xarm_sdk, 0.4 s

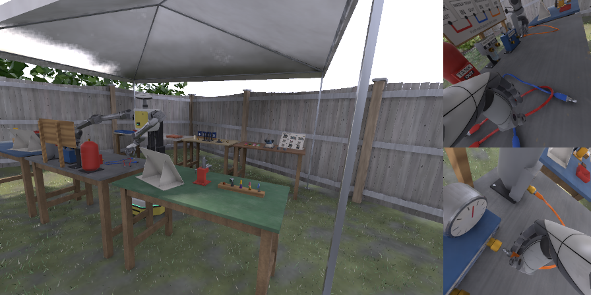R 675 -406 72, 4 41 -91, -1 -91 -41, 9, tips 17 39 134, 25 64 135, 6 64 134, -11 47 60. L 439 169 86, -16 -13 -98, -71 71 2, 24, tips 15 -31 134, 26 -71 136, 7 -71 135, -11 -43 71. Base. Camera 1855 1883 586, -90 -40 -19, -41 91 4
right.set_servo_cartesian([675.0, -405.7, 71.6, -155.8, -1.6, -1.5])
right.set_gripper_position(74)
right.move_thumb(16.7, 39.1, 133.7)
right.move_index(24.9, 64.0, 135.0)
right.move_middle(6.2, 64.5, 134.4)
right.move_ring(-10.7, 47.0, 60.0)
left.set_servo_cartesian([439.0, 169.3, 85.9, 178.9, -12.0, -134.8])
left.set_gripper_position(195)
left.move_thumb(15.3, -30.8, 134.1)
left.move_index(25.6, -70.5, 135.6)
left.move_middle(6.8, -71.0, 135.2)
left.move_ring(-10.7, -43.2, 71.2)
base.move(0.0, 0.0, 0.0)

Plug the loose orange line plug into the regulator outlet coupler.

right.set_servo_cartesian([687.0, -404.1, 72.1, -155.9, -1.7, -1.9])
right.set_gripper_position(0)
right.move_thumb(14.7, 64.1, 123.7)
right.move_index(23.4, 51.2, 130.0)
right.move_middle(6.5, 53.5, 129.2)
right.move_ring(-10.6, 47.1, 60.0)
left.set_servo_cartesian([439.2, 169.3, 85.7, 178.9, -12.0, -134.8])
left.set_gripper_position(194)
left.move_thumb(15.5, -30.2, 134.3)
left.move_middle(6.7, -71.4, 135.7)
left.move_ring(-10.7, -44.0, 71.1)
base.move(0.1, 0.0, 0.0)
